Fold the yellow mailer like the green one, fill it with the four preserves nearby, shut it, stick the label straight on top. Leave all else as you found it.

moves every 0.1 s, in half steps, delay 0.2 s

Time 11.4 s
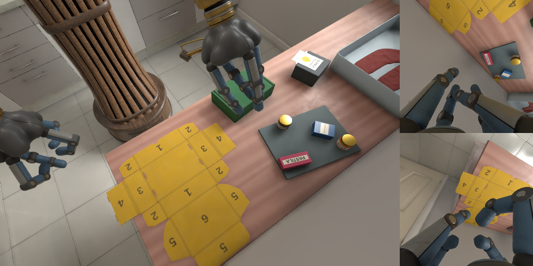C562 R399625295525594479596478518015t500499679i534500632m500534632r465500632e294572364 L519607331533582453454557568000t500472660i532495689m499463691r468496689e461573460

R573458438486526480500
R571458438486526480500 Lm500504499
R571458438486526480500e568464488 Lt500500499
R573458440488526480500e572458492
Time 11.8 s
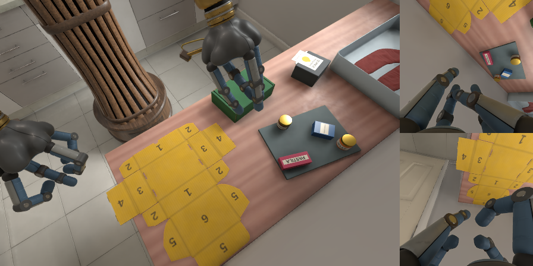C562 R414618282532589468594467503015t500499679i534500632m500534632r465500632e304568362 L519607331533582453454557568000t500472660i532495689m499463690r468496689e461573460

R561462449488520482500 Lm500502499
R531478475492510490500 Lt500499499
R504492496496504496500
R496496502
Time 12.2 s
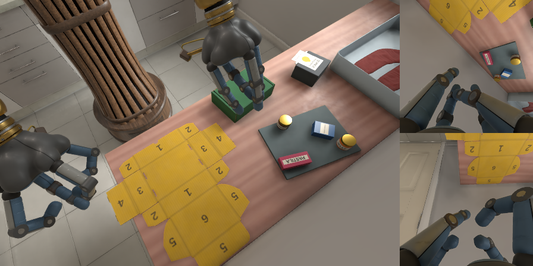C562 R431609268537581454588454489015t500499679i534500632m500534632r465500632e319560360 L520607331532582453454557568000t500473660i532495689m499465690r468496689e461573460

Lt500499499
Lt500498499m500502500
R498504502 L500504502
R498512502e512506500 L500512502e500504490
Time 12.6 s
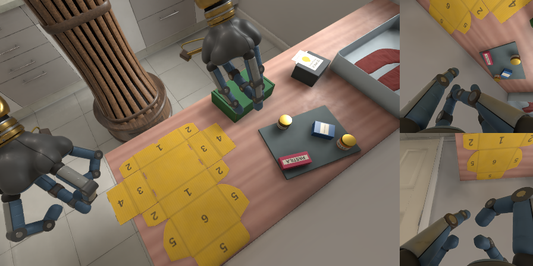C562 R431608267537580453587453489015t500499679i534500632m500534632r465500632e318561361 L519607331532582453454557568000t500473660i532495689m499465690r468496689e461573461

R498520502e512516498 L498520504m500502500e500516490
R498526502e512524498 L498526502e500522490
R498530502e512528500 L498530502e500524490
R498538504e512532502 L498536502m500504499e500530492
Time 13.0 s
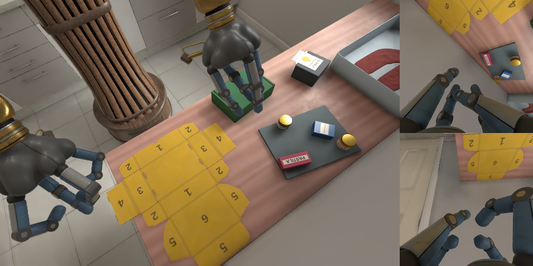C562 R431612267537580453587453489015t500499679i534500632m500534632r465500632e318565360 L520611331532582453454557568000t500472660i532495689m499463690r468496689e461577460

R498544504e512536502 L498544504e498532492
R498544502e512536502 L498546504e498532492
R498540502e512534500 L498542502e500532490
R498540504e512536500 L498540502m500502500e500532490
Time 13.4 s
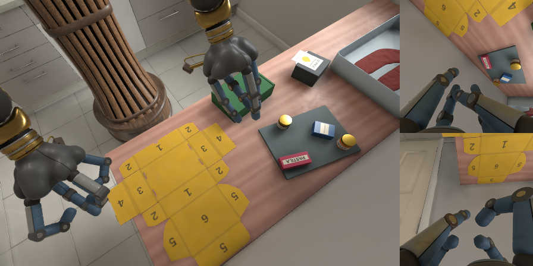C562 R431622267537580453587453489015t500499679i534500632m500534632r465500632e318574361 L520620331532582453454557568000t500472660i532495689m499464690r468496689e460586461

R498538502e512534500 L498538502e500532490
R498536502e512534500 L498536502m500503500e500532490
R498538502e512534500 L498536502m500505499e500532490
R498540504e512536500 L498538502t500499499e500532492
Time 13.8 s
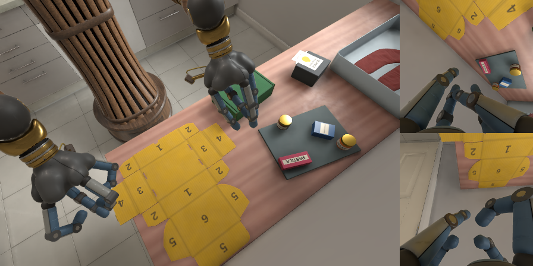C562 R431631267537580453587453489015t500499679i534500632m500534632r465500632e318583361 L520630331532582453454557568000t500472660i532495689m499463691r468496689e460595461

R498536504e512534500 L498538504m500504499e500532492
R498538502e512534500 L498538504t500499499m500504499e500530492
R498536502e512532500 L498536502t500500499e500530490
R500536504e512534500 L500536502e500530490
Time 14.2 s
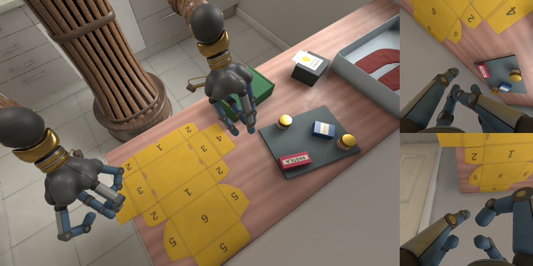C562 R431639267537580453587453489015t500499679i534500632m500534632r465500632e318590361 L519638331532582453454557568000t500472660i532495689m499464691r468496689e460602461

R498534502e512534500 L498534502m500503499e500530490
R498538502e512534500 L498538502t500497498e500532492
R498538502e512534500 L498538502e500532492
R498536502e512534500 L498536502m500501500e500532492
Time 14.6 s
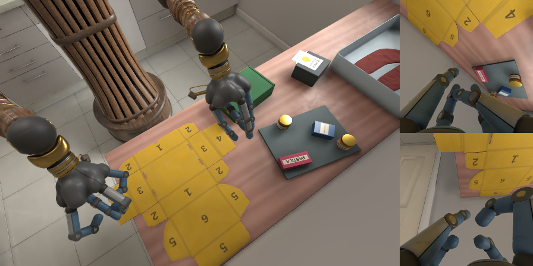C562 R431649267537580453587453489015t500499679i534500632m500534632r465500632e318601361 L519647331532582453454557568000t500473660i532495689m499465690r468496689e460613460

R498538504e512534500 L498538502t500500499e500532492
R498538504e510534500 L498538502t500500499m500501500e500532492
R498538502e512534500 L500538504e500532492
R500536502e512534500 L498536502t500503502m500502499e500532492
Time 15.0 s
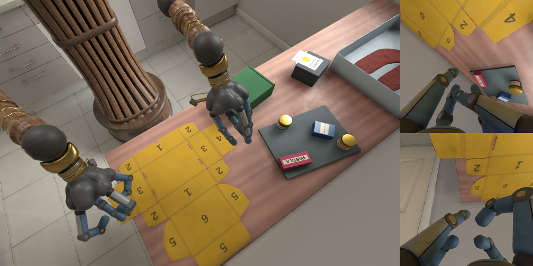C562 R431658267537580453587453489015t500499679i534500632m500534632r465500632e318610361 L519657331532582453454557568000t500472660i532495689m499463690r468496689e460622460

R500538502e512534500 L498538502t500503503e500532492
R498538502e510536500 L498538502t500497498e500532492
R498536502e510536500 L498538502m500503500e500532492
R498536502e510536500 L498536502t500498499m500502500e500532492
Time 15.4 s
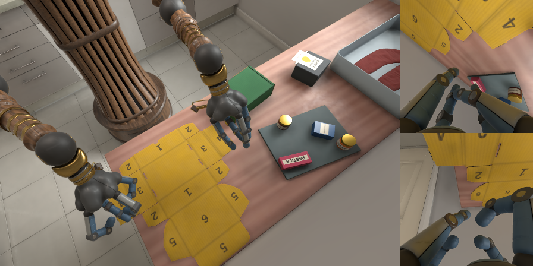C562 R431667267537580453587453489015t500499679i534500632m500534632r465500632e318619361 L519666331532582453454557568000t500475662i532495689m499465690r468496689e460631460

R498538502e510536500 L500536502t500499499m500502500e500532492
R498538502e510536500 L500538502t500499499e500534492
R498538502e510536500 L498540502e498536492
R498540504e510536500 L498540502e498534492
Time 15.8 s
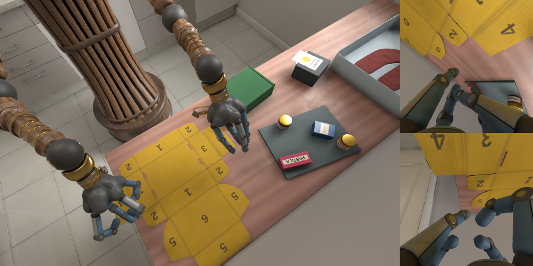C562 R431675267537580453587453489015t500499679i534500632m500534632r465500632e318626361 L520673331532582453454557568000t500473661i532495689m499464690r468496689e460638460

R498538504e510534500 L498536502e500532492
R500534502e510534500 L498534502e500532492
R500530502e510534500 L498530502e502532492
R498524502e510530498 L498524502e502528492
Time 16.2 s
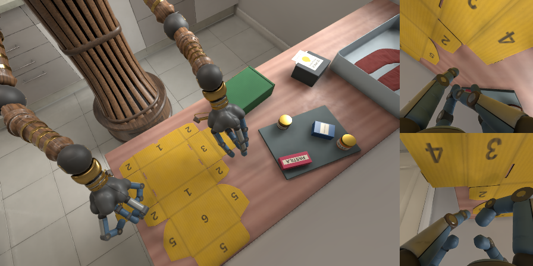C562 R431685267537580453587453489015t500499679i534500632m500534632r465500632e318637361 L519684331532582453454557568000t500473661i532495689m499464690r468496689e460649460

R498516502e510520500 L500518502e502518492
R498510502e510508500 L498510502e500506492
L498502504
hold
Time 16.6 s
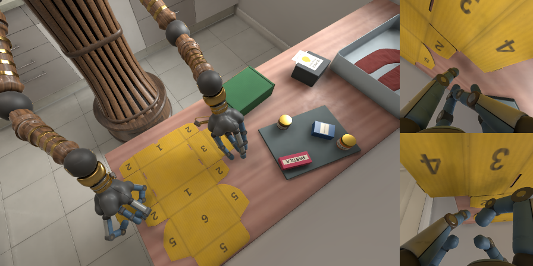C562 R431691267537580453587453489015t500499679i534500632m500534632r465500632e318643360 L520689331532582453454557568000t500473661i532495689m499464690r468496689e461655460

hold
hold
R498502502 L498502500
R496504502 L494504500
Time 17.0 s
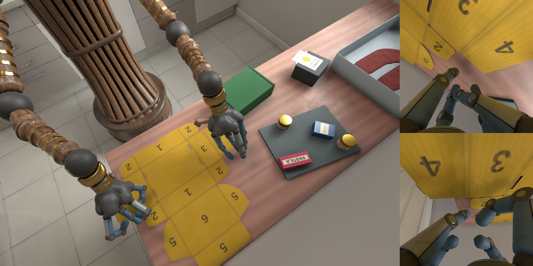C562 R431691267537580453587453489015t500499679i534500632m500534632r465500632e318643360 L519689331532582453454557568000t500473661i532495689m499464690r468496689e461655460

R492506500 L492506500
R492508500 L492508498
R492508500 L494508498
R492506500 L494508500
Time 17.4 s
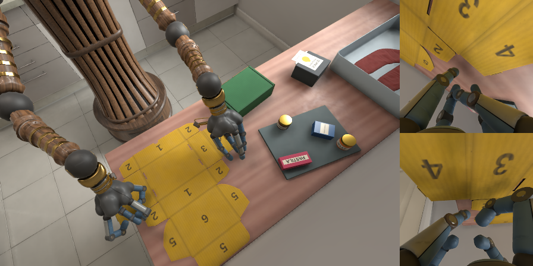C562 R430693267537580453587453489015t500499679i534500632m500534632r465500632e318644361 L518691330532582453454557568000t500473661i532495689m499464690r468496689e460656460

R492506500 L494508500
R494508502 L494508500
R498508502 L496508502
R500508502 L500508502
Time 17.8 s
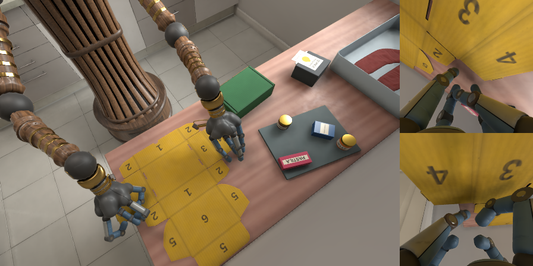C562 R428694267537580453587453489015t500499679i534500632m500534632r465500632e317645361 L517693330532582453454557568000t500473661i532495689m499464690r468496689e459656460

R500508502 L500508502
R498510502 L498510502500500502500
R498514502t500500501 L500514502
R500498502t500499501 L500498500500500500500r499503501
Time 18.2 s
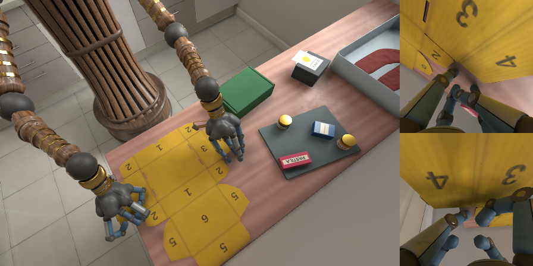C562 R428696267537580453587452489013t500502677i534500632m500534632r465500632e317646362 L517694330533582452454558568000t500473661i532493689m499464690r469494689e459657460

Rt500496503 Li501502501
Lr499504501
Rt500496502 Lr497503501
R498498502t500499500 Li500501500r501504499
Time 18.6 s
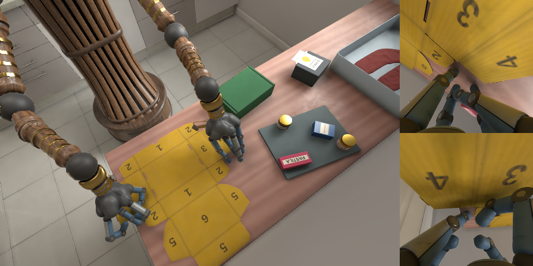C562 R428696267537580453587453489012t500503678i534500632m500534632r465500632e317645361 L517694330533582452454558568000t500473661i532494690m499464690r469495690e459657460

Rt500496502 Li498501499r504504499
R500498504t500496502 L496500502500500502500r502504499
R506498510t500495502 L486500502i501501500r497503500
R508498516 L480500502i502500500r496504500
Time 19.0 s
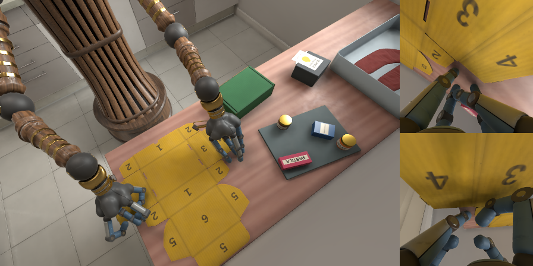C562 R428696267537580453587453489013t500502678i534500632m500534632r465500632e317645361 L517694330533582452454558568000t500473661i530495689m499464690r470496690e459657460

R504498520t500496502 L482500502
R495498522 L484500510500500502500
R485500524 L483500522r500504500
R477500527502498500500 L483500532502500502500r498503501
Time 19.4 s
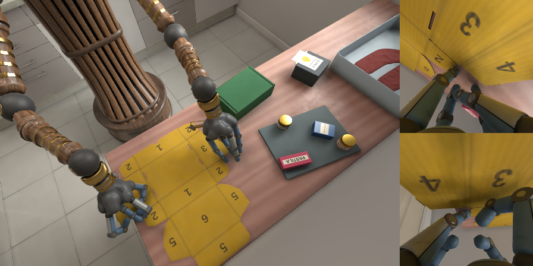C562 R429696270537580453587453489015t500499679i534500632m500534632r465500632e317646362 L514694330532582452454558568000t500473661i531495689m499464690r466496689e458658460

R471498529506496500500 L481500534504500504500
R469500533510492502500 L477500537504500504500r499503501
R467500535510490502500t500498501 L473500539506500504500r502504500
R467500539510490502500 L469500543506500504500
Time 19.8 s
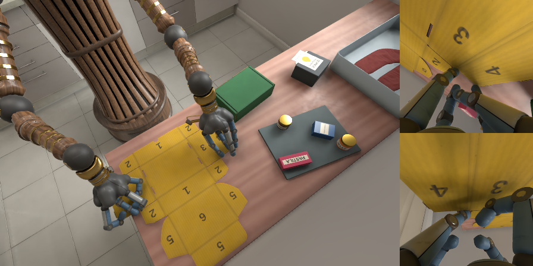C562 R424696276538581456588453490015t500499679i534500632m500534632r465500632e311651363 L510694337531583453453556569000t500473661i532495689m499464690r465496690e457663465

R465500541510490502500e468510503 L465500543506500504500r503503499
R463498541510490502500e466508503 L463500543506500506500r503503499
R461500543512490502500 L463500543
R463500543512490502500 L461500543504500504500r501502500
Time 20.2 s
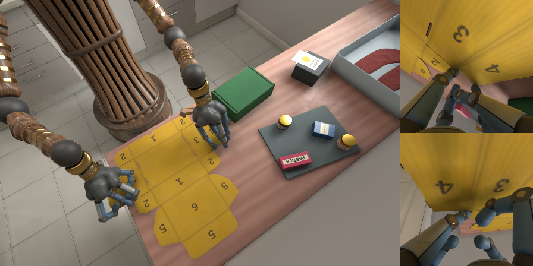C562 R417696284540584464589454493015t500499679i534500632m500534632r465500632e302655365 L503693346529585456452552571000t500473661i532495689m499464690r467497690e454668470

R465498543510490502500 L461498543506502504500
R465500541510490502500 L463498541506502504500e494514516
R467500541510490502500 L465500541506500504500r500501500e494512516
R469500539510490504500t500498501 L465498539506500506500e492512512
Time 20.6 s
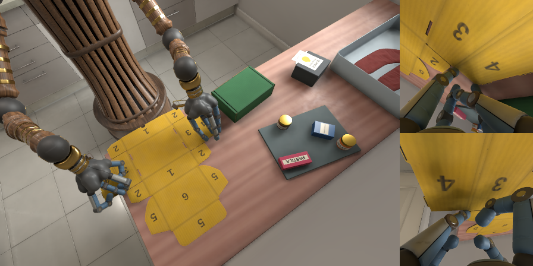C562 R407696295542587475590456497015t500500679i534500632m500534632r465500632e292660368 L493693356527587459452549573000t500473661i532495689m499464690r468498690e451675477

R471500537510490504500 L467498537506500506500
R475500537510492502500 L473500535r501500500
R477500533508494502500 L479500533504500502500
R481498528506494502500 L481500528
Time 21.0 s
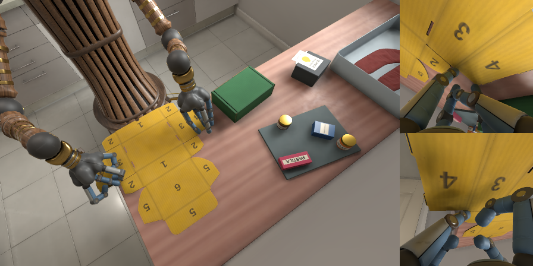C562 R401696303542589484590457500014t500500678i534500632m500534632r465500632e287663370 L486693364524589462451545574000t500473661i532495689m499464690r468497690e448679480

R483498524e486504504 L483498524502500502500
R488500520 L488498520
R496500512 L494498512
Lr500500499
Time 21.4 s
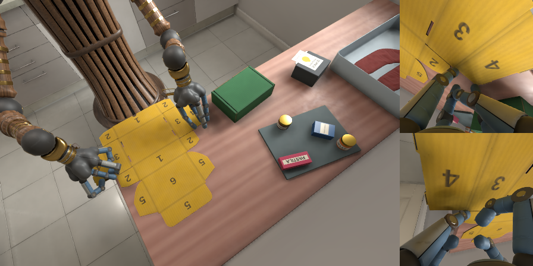C562 R397696309542590487591458501015t500500679i534500632m500534632r465500632e284665372 L482693369524590463450544575000t500473661i532495689m499464690r468497690e445682483

hold
hold
Lr499500501
hold
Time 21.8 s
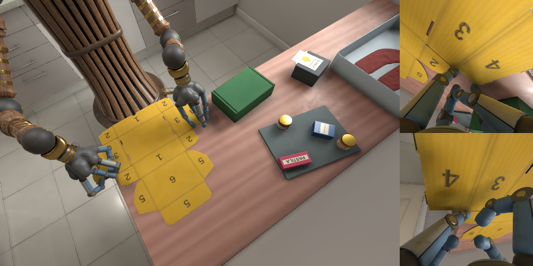C562 R397696309542590487591458501015t500500679i534500632m500534632r465500632e284665372 L482693370523590464450543575000t500473661i532495689m499464690r469497689e445682483

L502500500
Lr501499500
Lr499499500
Rt500499501 Lr498499500
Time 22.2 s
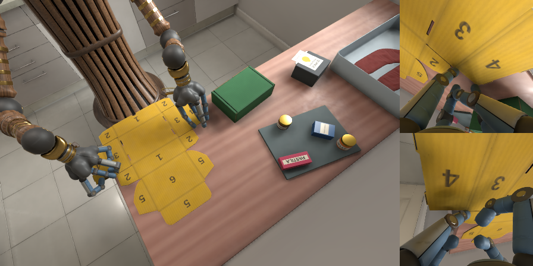C562 R397696309542590487591458501015t500500679i534500632m500534632r465500632e284665372 L482693369523590464450543575000t500473661i532495689m499464690r468497690e446682483

hold
R500496500500500498500 L500496502r499500500
R496476486504496492500 L500482496496500498500
R491454470510490484500 L494464490494500496500r501501500
R495452462511490476500t500501500 L468466501492500494500
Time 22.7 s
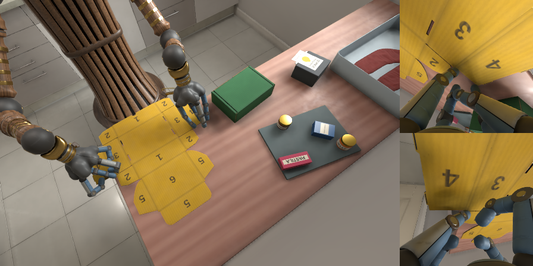C562 R397695309543589488590457502015t500499679i534500632m500534632r465500632e284664371 L483693369524590463450544575000t500473661i532495689m499464690r467496690e446682483

R503464458511492472500 L436482516492502494500
R509474454513492470500t500501499 L411492526492502494500
R513480452511492470500t500499500 L399494528490500494500
R515488456511494470500t500499500 L401496526492498494500e449532525
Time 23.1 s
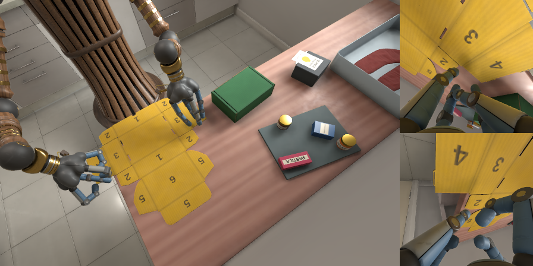C562 R397687301557582498582443503015t500499680i534500632m500534632r465500632e283661369 L476687369526587459452549573000t500473661i532495689m499464690r468497690e442684484

R515494458511496470500t500500499 L407498524494500496500
R519500460513498470500t500501499 L411500524494500496500
R523504463515502472500 L407502522492500496500
R529508467517502472500 L406502520492500496500
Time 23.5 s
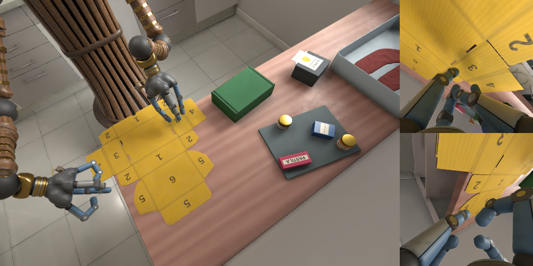C562 R401683291574567510567426500015t500499679i534500632m500534632r465500632e288658366 L454686375530583453454556569000t500473661i532495689m499464690r468497690e430692490

R531510469517500474500 L408502520494500496500
R531512473513500478500 L422504518494500496500
R529512477512502480500 L436504514496500496500
R526512483510502482500 L444502513496500496500
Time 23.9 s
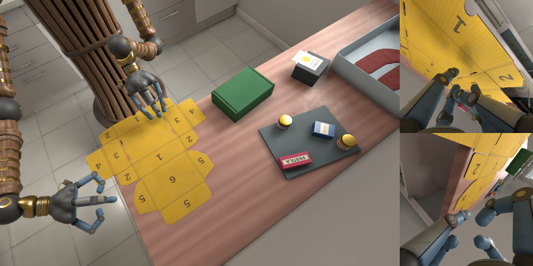C562 R408685282587545519547413488014t500500678i534500632m500534632r465500632e302651362 L431686379533579448457562566000t500473661i532495689m499464690r468497690e414698496

R516508494506502490500 L446504515494500496500
L448508517492500496500
L450514517494500496500
L460520517494500496500
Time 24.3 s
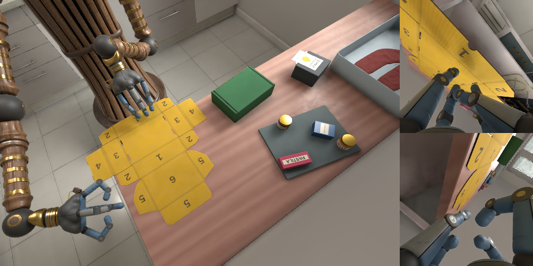C562 R413687279592534521538409482014t500500678i534500632m500534632r465500632e310645360 L418688381536575445458566563000t500473661i532495689m499464690r468497690e405701501

L474528513494500496500
L486530508
L494528506498500498500
L500526504
